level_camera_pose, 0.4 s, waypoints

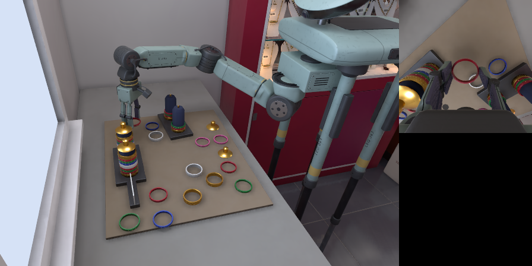R -238 587 940, -1 100 0, 35 1 94, 58. Base. Camera 691, 2 56 83, 100 -4 0
R441647485499600500535501594058 B500500500

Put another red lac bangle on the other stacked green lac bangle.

R475630496500600500533500595049
